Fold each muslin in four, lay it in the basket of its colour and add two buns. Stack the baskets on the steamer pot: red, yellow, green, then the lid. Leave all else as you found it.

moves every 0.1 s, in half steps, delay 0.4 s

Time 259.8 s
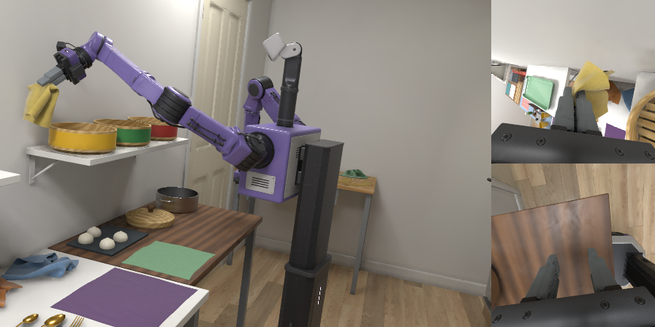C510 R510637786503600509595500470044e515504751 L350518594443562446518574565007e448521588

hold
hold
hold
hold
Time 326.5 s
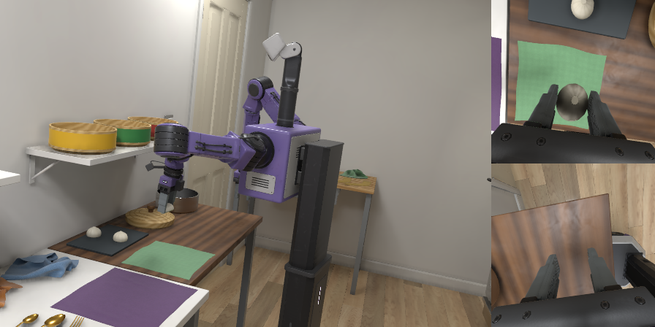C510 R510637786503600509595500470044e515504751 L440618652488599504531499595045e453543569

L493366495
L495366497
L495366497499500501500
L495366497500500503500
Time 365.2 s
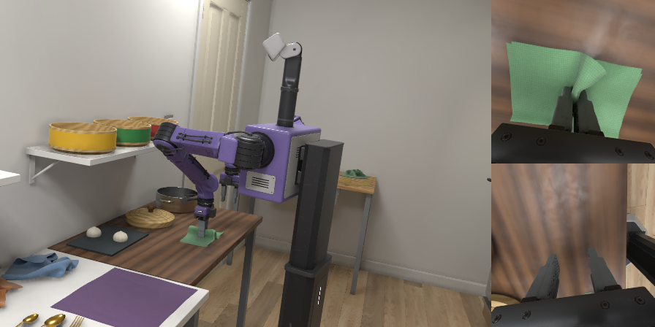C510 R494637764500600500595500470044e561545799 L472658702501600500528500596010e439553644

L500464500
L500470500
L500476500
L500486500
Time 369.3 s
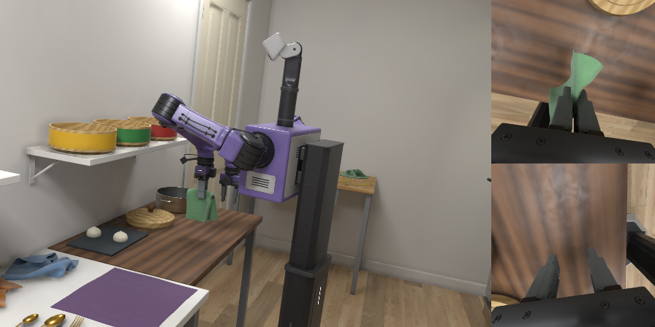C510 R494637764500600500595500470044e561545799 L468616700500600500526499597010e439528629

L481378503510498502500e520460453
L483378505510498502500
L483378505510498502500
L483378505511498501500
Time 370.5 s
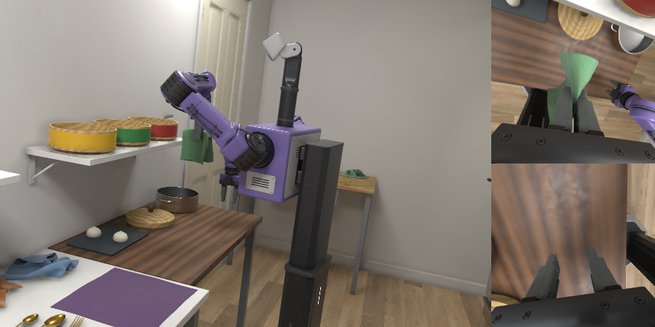C510 R494637764500600500595500470044e561545799 L458556702498598520522481596010e449509609

L427410523538496501500
L418418525540496502500
L412434528537498502500e479530495
L409448528535498503500
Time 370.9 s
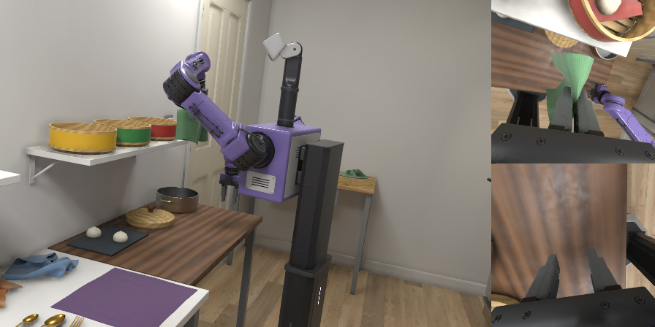C510 R495637764500600500595500470044e561545799 L450537705496594534520467592010e451507606

L409468528530502503500
L409480528525502504500
L411490526522504504500
L411496526521504505500
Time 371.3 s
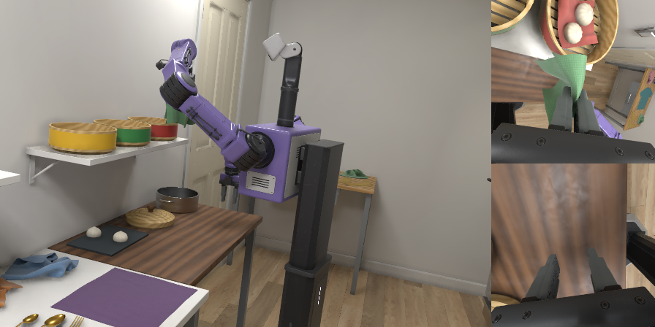C510 R495637764500600500595500470044e561545799 L435523709495584554519447583010e449510603

L411500526521504505500
L411502526521504505500e476534527
L411502526521504505500e477536531
L412502525520504504500
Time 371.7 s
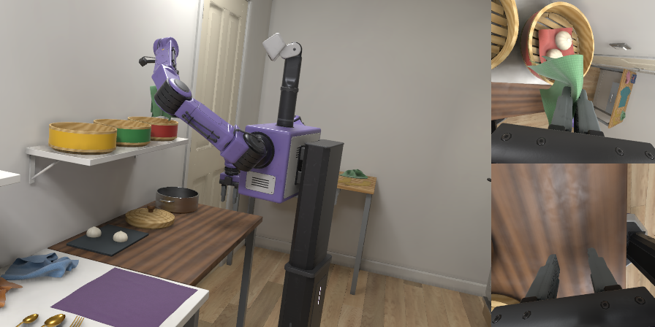C510 R494637764500600500595500470044e561545799 L419519714495574567522436573010e445515605

L425502521517504504500
L444500518514502504500
L468500510
hold
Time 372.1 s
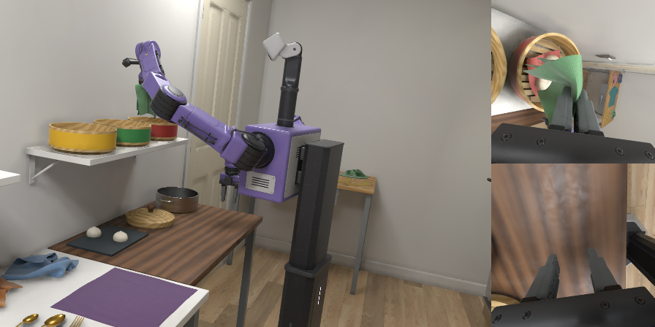C510 R494637764500600500595500470044e561545799 L404519719495566575526428564010e441521610

hold
hold
hold
hold
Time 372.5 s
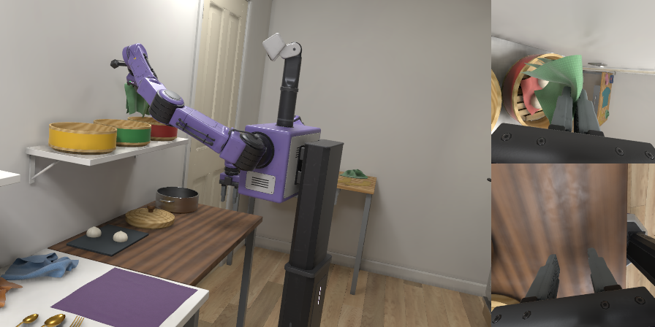C510 R494637764500600500595500470044e561545799 L394520721495560580528424559010e439524615

hold
hold
L500508500501500499500
L500520500
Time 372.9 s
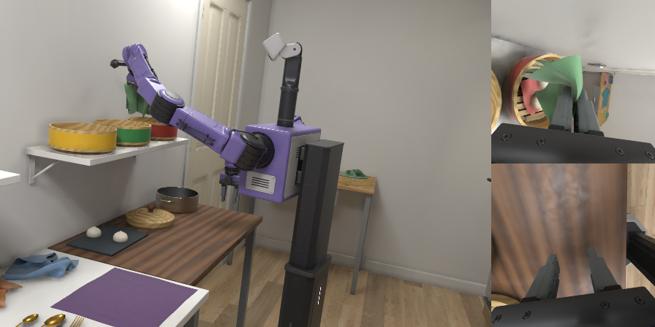C510 R494637764500600500595500470044e561545799 L394519721495560580528424559010e439524615

L500538500502502496500
L500548497503502495500
L499554493505502493500
L499552487505502493500
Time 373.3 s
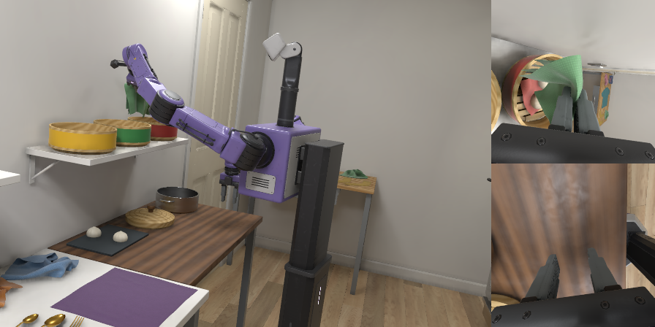C510 R494637764500600500595500470044e561545799 L394520721495559580528424558010e439524615

L498546480505502493500
L497540476503502492500
L496532471503500492500
L496530469503500492500
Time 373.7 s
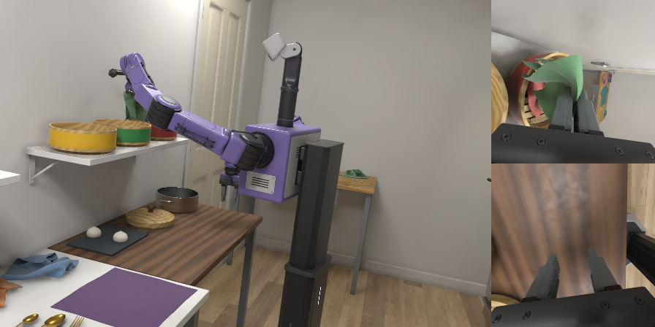C510 R494637764500600500595500470044e561545799 L394528721497558581526422557010e438528612

L496528466503502492500
L495526464503502492500e500530467
L496524463500502492500
L495522461500500492500
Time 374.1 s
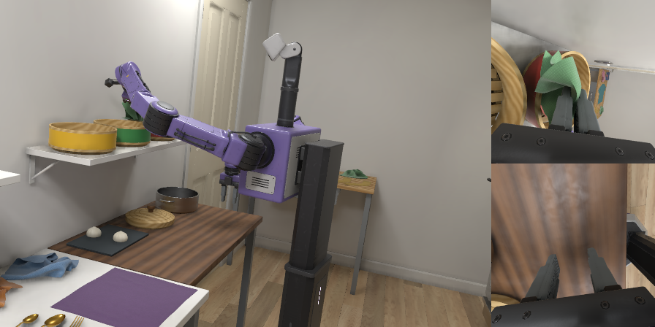C510 R494637764500600500595500470044e561545799 L393535717500556583522419554010e437533606

L495518461498500491500
L494516460498500491500
L496512460496500493500
L495514459496500493500
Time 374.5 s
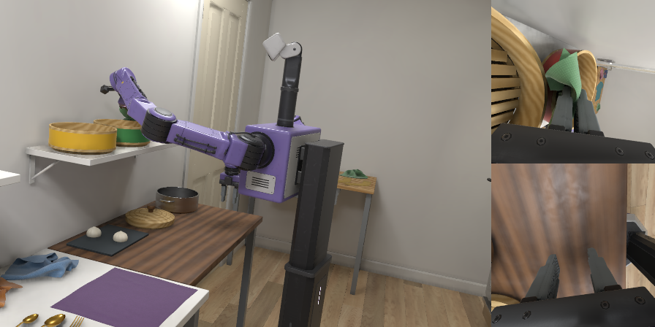C510 R494637764500600500595500470044e561545799 L393540710504555584519417553010e437537601

L495512459496500493500
L494512460495500491500
L496510466
L497506473496500496500
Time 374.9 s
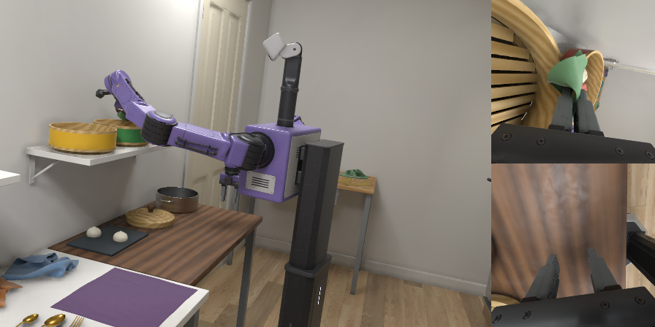C510 R494637764500600500595500470044e561545799 L392543703506555583515417554010e438539596

hold
L499500493
hold
L500500500
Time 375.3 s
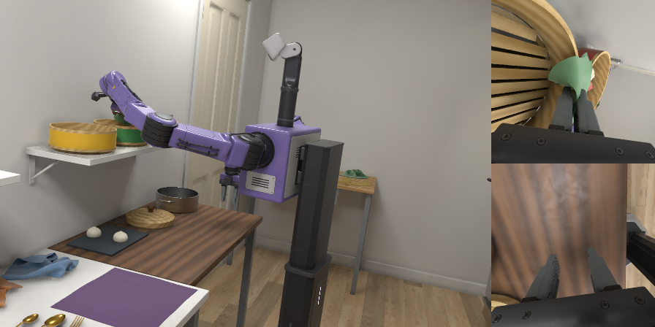C510 R494637764500600500595500470044e561545799 L391545697508557582511418556010e439540592

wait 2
L500504494496500498500
L498510486490500501500
L496516477482500500500
L496522469477500502500
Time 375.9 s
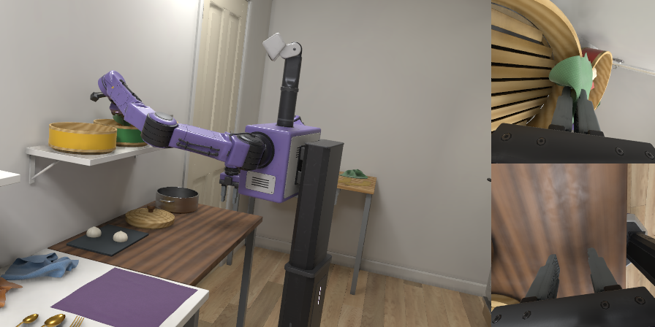C510 R494637764500600500595500470044e561545799 L391545695509558581511418557010e439540591

L496524466472498501500
L496526463472498501500
L496524463472500501500
L496528463474500501500
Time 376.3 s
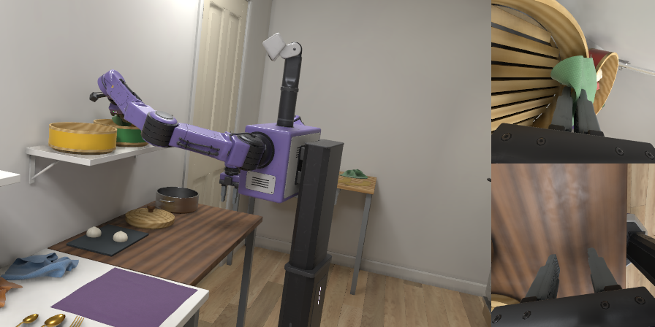C510 R494637764500600500595500470044e561545799 L390547693509563577511422562010e439539591

L493528463476500500500
L493530463476500500500
L495530461474500501500
L495528464473500503500
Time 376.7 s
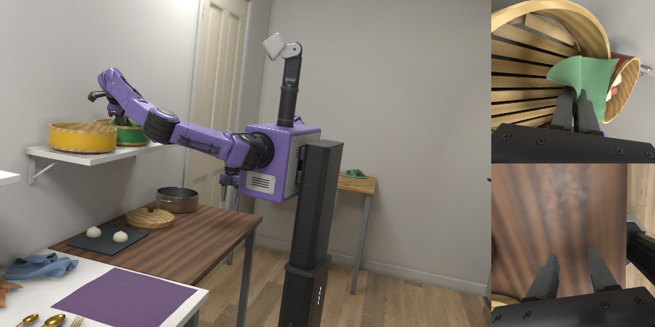C510 R494637764500600500595500470044e561545799 L390551686508575566511434574010e440536592

L497524470476500503500e500496506
L497518479481500503500e498502504
L499512487
hold
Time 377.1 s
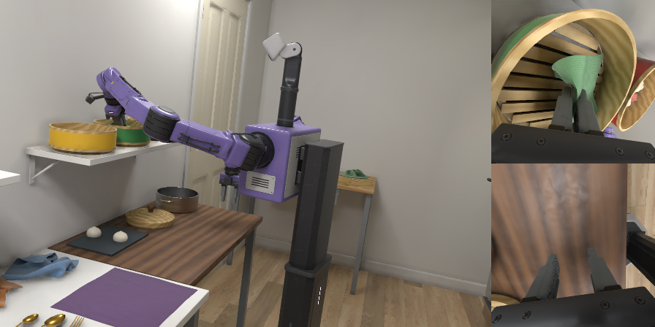C510 R494637764500600500595500470044e561545799 L389556680508584554511445583010e440535592

hold
hold
L500498500
L500498500499500499500
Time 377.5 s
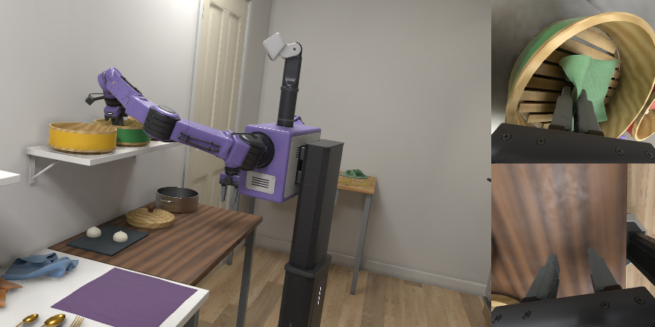C510 R494637764500600500595500470044e561544799 L388560676506589545512454588010e440535593

L499498496494500500500
L497500494490500501505
L498500491487500504500
L498498491486500505510
L499498490483500505505
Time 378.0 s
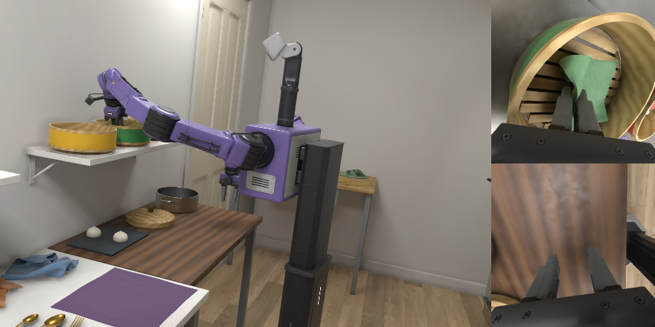C510 R494637764500600500595500470044e561544799 L388560676506589545512454588010e440535593

L499498490483500505500
L499498490481500506506
L499496490480500507510
L499496490480500507500
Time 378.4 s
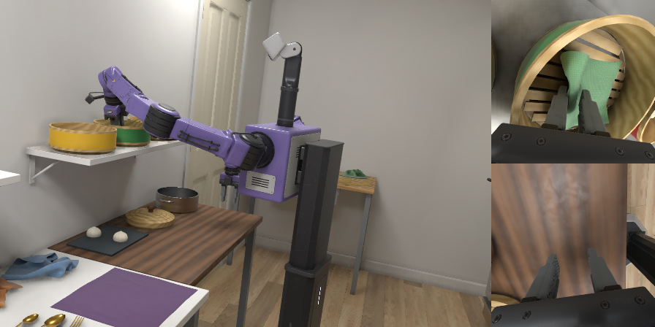C510 R494637764500600500595500470044e561544799 L388560675505592539512461591021e440533594

L499496490480498507500
L499496490481498506500
L499496493486498505500
hold
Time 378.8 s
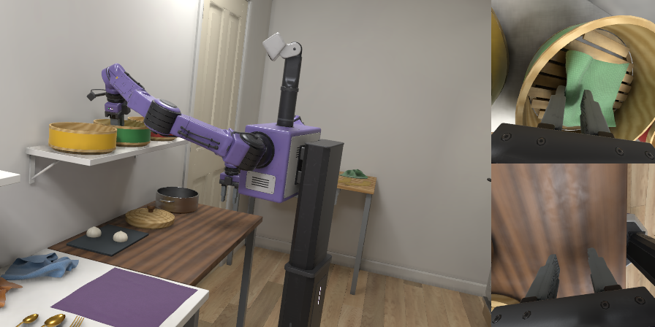C510 R494637764500600500595500470044e561544799 L387559673502596529513471595026e440530597

L500498497497500503503
hold
hold
L500500500
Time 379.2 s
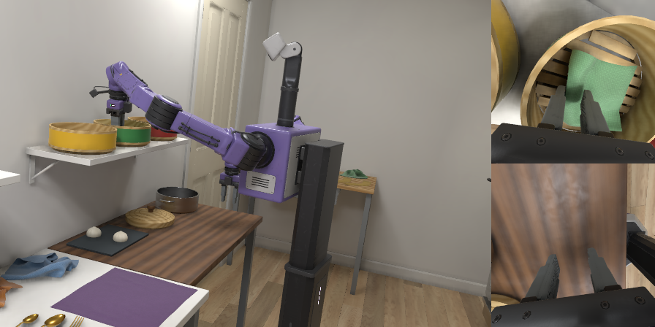C510 R494637764500600500595500470044e561544799 L387559671498598518513483598026e440527600

hold
hold
L501490499
L502476496
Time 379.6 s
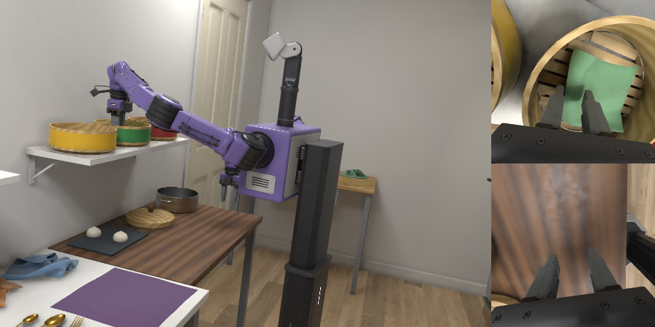C510 R494637764500600500595500470044e561544799 L387558671497599516513484598029e440527600

L502456493
L503444492
L508436490
L513436491500500500504
L532442493499502501500
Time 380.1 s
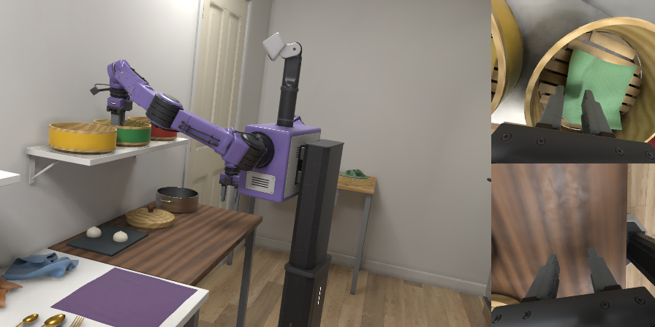C510 R494637764500600500595500470044e561544799 L387556671497599516513484598029e441526600

L554450497498502504504e517480480
L582468504498504510500e518486463
L603484510498504513504e521492449
L614498513496506514500e522492450
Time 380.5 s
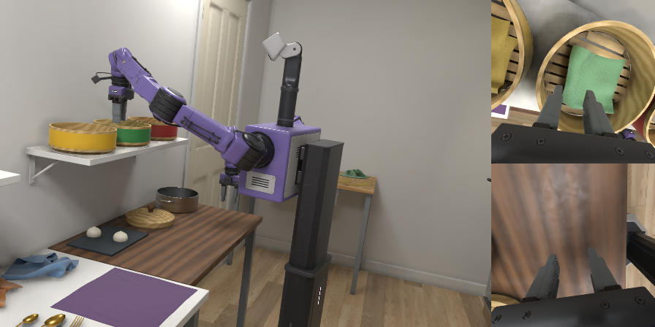C510 R494637764500600500595500470044e561544799 L389545669497599516513484598033e442522601

L618504515496506514504e522492456
L617508516498506513500e520490466
L618510518498504513504e521488473
L617512516498504513500e519486480
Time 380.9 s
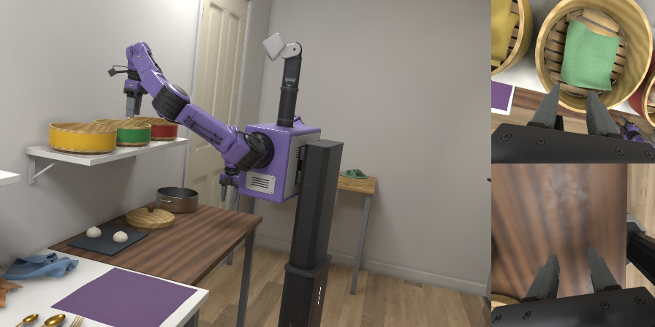C510 R494637764500600500595500470044e561545799 L403540670491598515516486598041e446519596

L615520515496506514505
L604540514497506511500
L590568513497506511500
L560598510
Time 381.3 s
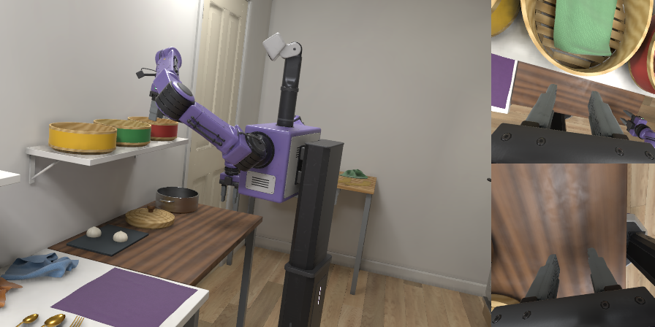C510 R494637764500600500595500470044e561545799 L423541673483598514520490597049e450517589

L534618505497504503505
L513628502497504503500e473546497
L506630500e470550500
L504628499497504503500e471552504
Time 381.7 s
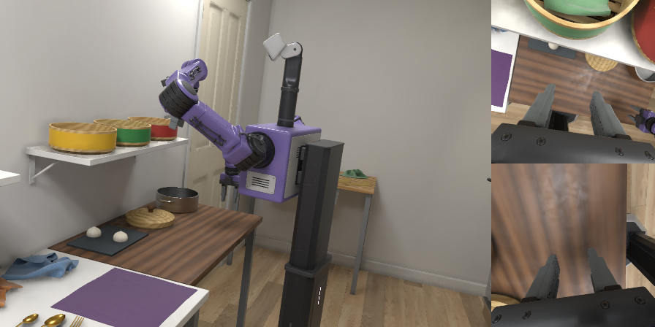C510 R495637764500600500595500470044e561545799 L441549675475596513524494597054e452515587

L504628499499502501504e474548504
L506628500497502503500e472548511
L504628502497502503500e472546514
L503628500497504503500e473550521
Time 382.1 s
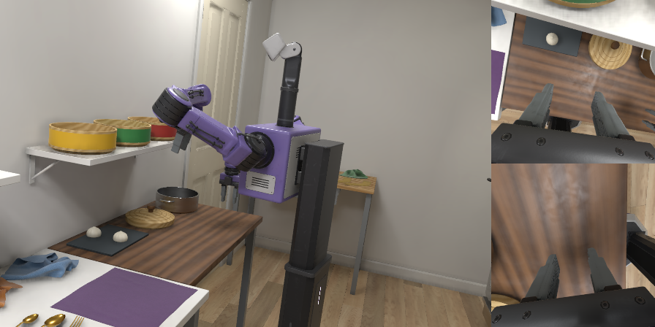C510 R494637764500600500595500470044e561545799 L444571676474596512526496596059e448522586

L500628500497504503505e474556518
L493626495
L478622490498502504500
L456608483501502510500
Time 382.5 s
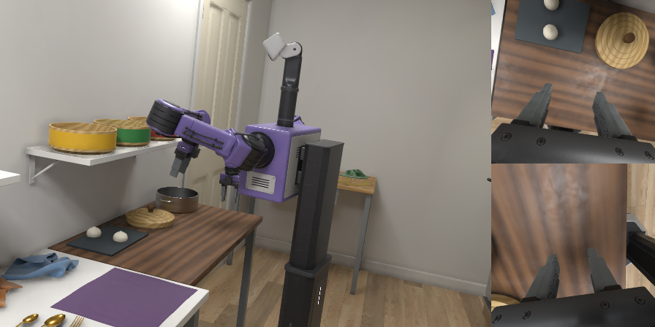C510 R494637764500600500595500470044e561545799 L444594676472596510528498596063e443530588

L436592477503502516500
L418572472505502517500
L407558468508500517500e517544456
L400550466506500519500
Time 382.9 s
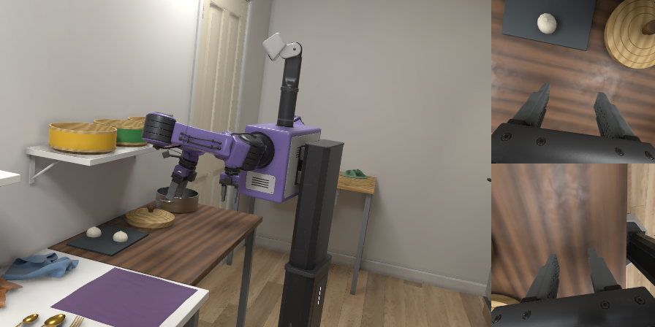C510 R494637764500600500595500470044e561545799 L442616675471595509529500596068e439540592

L399550465505500517500
L399550465505500517500
L401548465505500517503
L417540470505498514500
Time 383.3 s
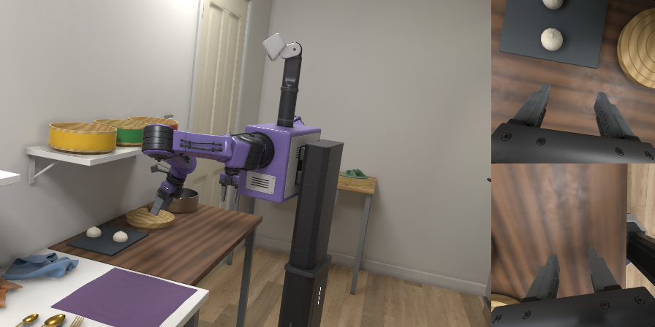C510 R494637764500600500595500470044e561545799 L429629670462592512530500595068e440548587

L433530477505500512500
L460516485
L481506493501500504500
hold
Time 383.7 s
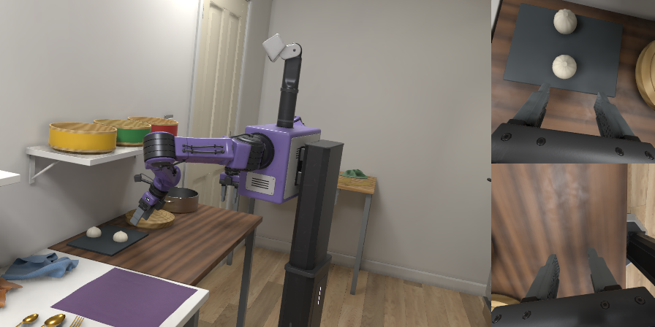C510 R494637764500600500595500470044e561545799 L412638665453587515530500595071e442553582

hold
hold
hold
hold
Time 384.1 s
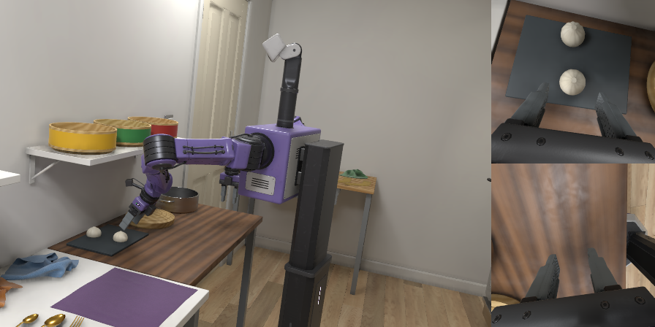C510 R494637764500600500595500470044e561545799 L405641662450585516530500595071e443554580

L494510503
L488520505500500500497
L480536507
L473546508e487520528
L467554511e486524532
L468554512e487526530
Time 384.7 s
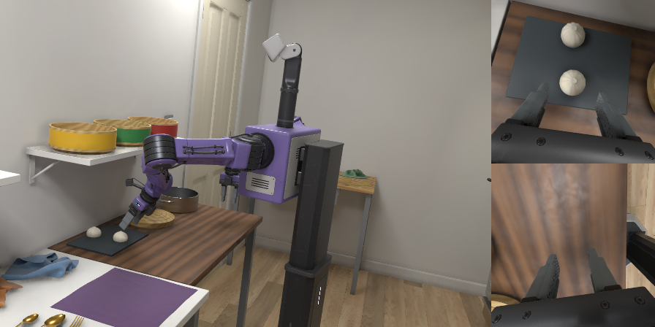C510 R494637764500600500595500470044e561545799 L405641662450585516530500595071e443554580

L474546510
L480534507500500500497
L488520505500500500497
hold
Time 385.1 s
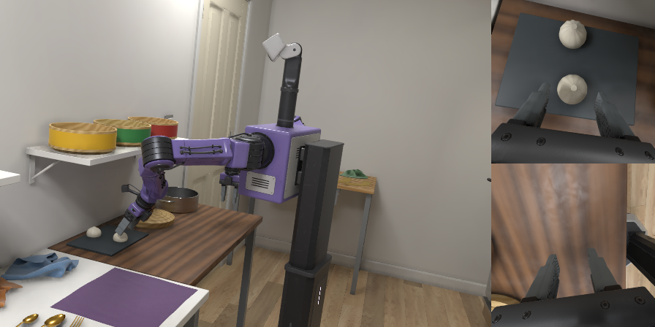C510 R494637764500600500595500470044e561545799 L400649664450585516530500595068e441557585

hold
hold
hold
hold
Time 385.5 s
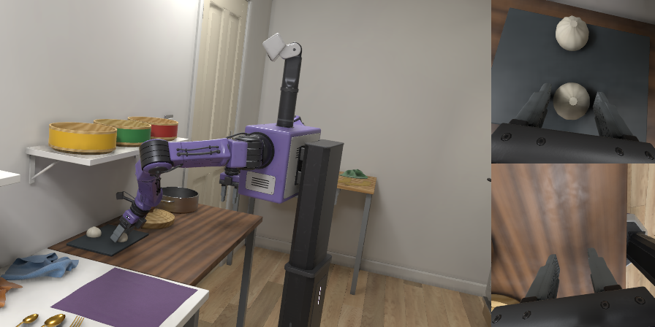C510 R494637764500600500595500470044e561545799 L396655665450585515530500595065e439560590

L500500500500500500497
L500500500500500500496
hold
L501500499500500500497
hold
L500500500500500500497
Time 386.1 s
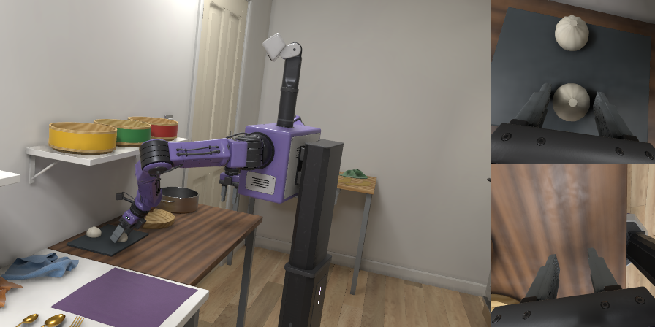C510 R494637764500600500595500470044e561545799 L396656665450585516530500595062e439560590

hold
L500500500500500500497
hold
hold
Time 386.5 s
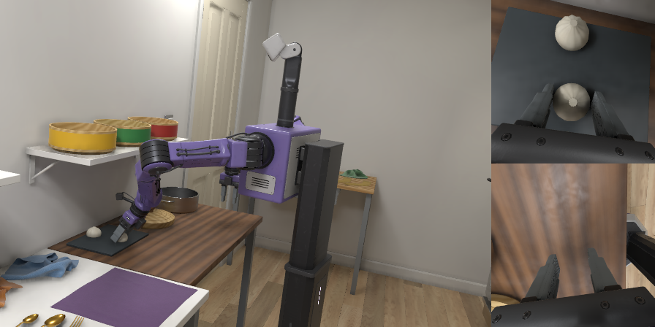C510 R494637764500600500595500470044e561545799 L396656665450585516530500595058e439560590

hold
hold
L504488499500500500497
L510476499500500500496
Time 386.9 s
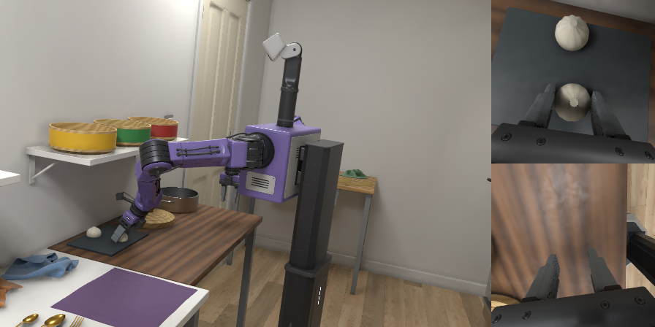C510 R494637764500600500595500470044e561545799 L396656665450585516530500595052e439560590

L516456499501500501509
L524446500500500500497
L530440500
L532444503500500500500
L524460503500500500509
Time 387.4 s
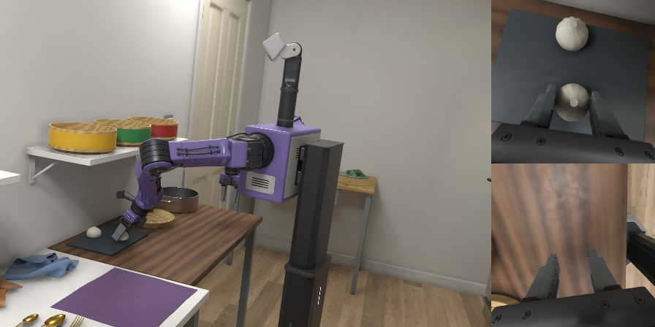C510 R494637764500600500595500470044e561545799 L397653665450585516530500595050e439560589

hold
hold
hold
hold
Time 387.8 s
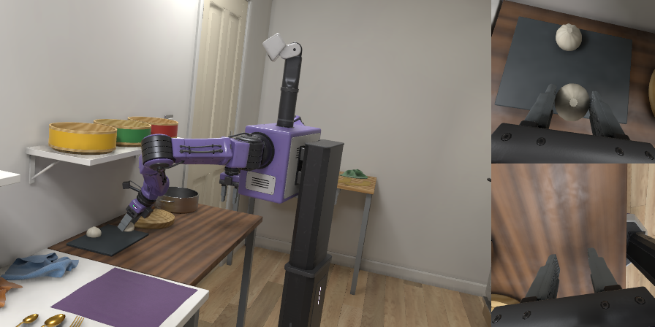C510 R494637764500600500595500470044e561545799 L402643665450585516530500595050e441555585

hold
L517490507500498497500
L536480513502496496500e501500499
L561466523500494492500
L582456528499492490500
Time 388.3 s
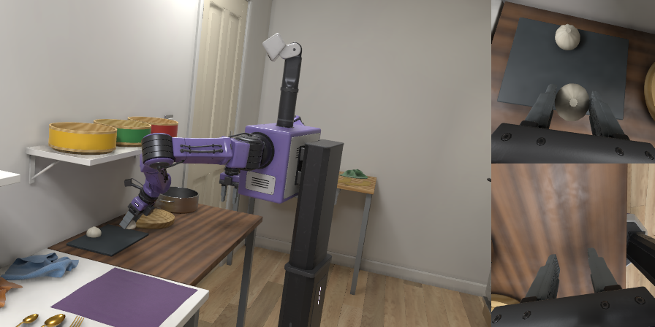C510 R494637764500600500595500470044e561545799 L403642665450585516530500595050e441554584

L592450533499492487500
L596446535499492487500
L597448536499492487500
L599446535499492487500e485472540
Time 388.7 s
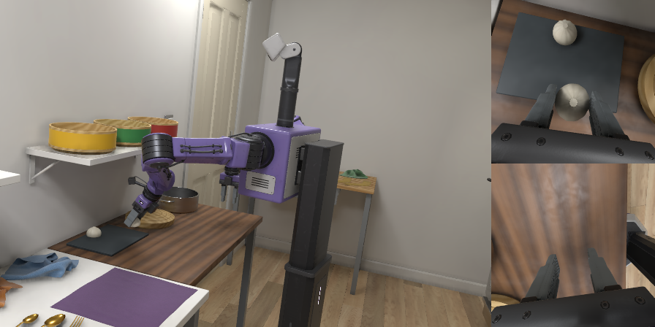C510 R494637764500600500595500470044e561545799 L408639667452586515528499596050e441554584

L595442533501492486500e488474540
L586432533501490486500
L571416528501488489500
L554400524499484493500
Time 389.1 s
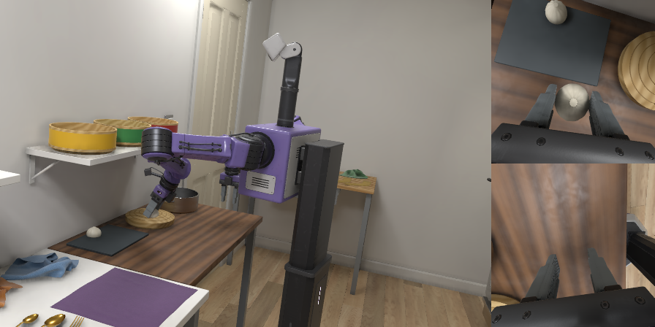C510 R494637764500600500595500470044e561545799 L427629674458590513523497597050e438548591

L532384517499482499500e507426523
L515374514499482499500e516424515
L502370509499482499500e522426507
L498368507499480499500e527424506
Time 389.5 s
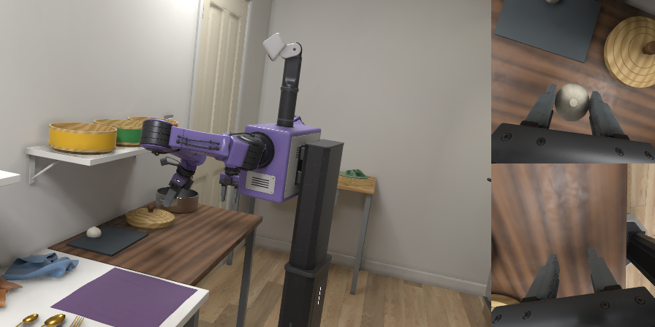C510 R494637764500600500595500470044e561545799 L440619679463592511517495598050e437543596

L498368507497480500500e529426509
L500368508499480501500
L498368510499482501500
L500368508499482501500
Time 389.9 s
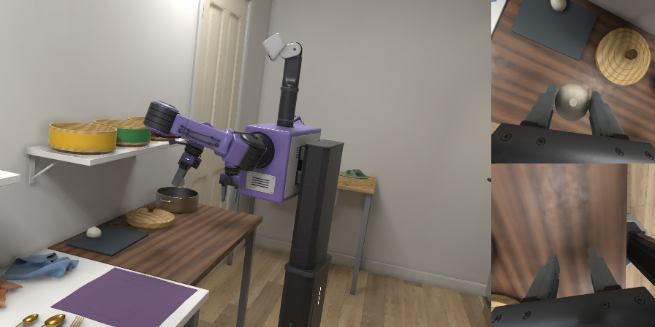C510 R494637764500600500595500470044e561545799 L444598681464593507507495600050e439530599

L498370507497482500500e542434514
L495372507497482500500e542438516
L480378507499480501500e540446521
L461386508497478503500e537452523
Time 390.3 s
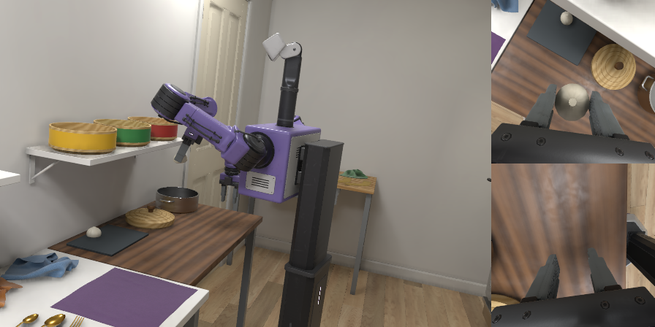C510 R494637764500600500595500470044e561545799 L443575683463593502495496600050e445517600

L434414508497476505500
L410442508495478510500
L392470506495480512500
L384484505494480514500
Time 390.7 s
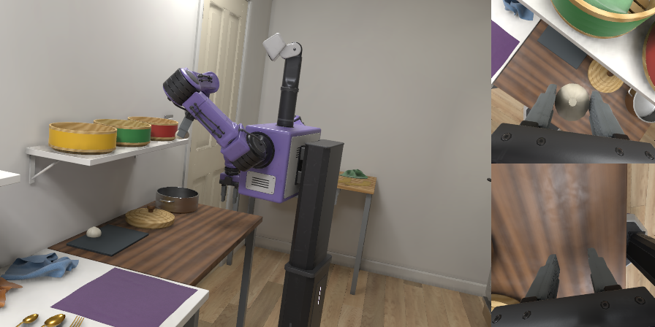C510 R494637764500600500595500470044e561545799 L442552684463593496484498599050e453506603

L382492504494480514500e479516540
L385494504495480512500
L388502504494480514500
L392512503494480514500
